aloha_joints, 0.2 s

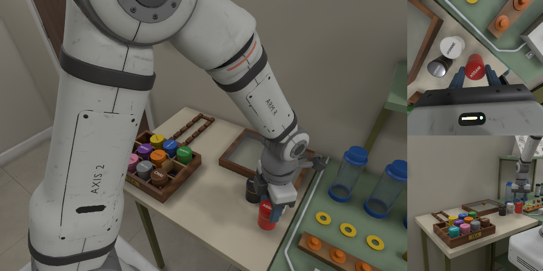R joints 22 19 127 1 34 20, 433 -150 88, 0 1 -100, -67 -74 0, 47. Torso joints 524. Base. Camera 53 -271 627, 60 50 -63, 61 -79 -5
[0.386, 0.336, 2.222, 0.010, 0.588, 0.343, 0.43, 0.524, 0.000, 0.000, 0.000]

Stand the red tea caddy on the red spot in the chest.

[0.373, 0.239, 2.189, 0.009, 0.718, 0.358, 0.39, 0.524, 0.000, 0.000, 0.000]
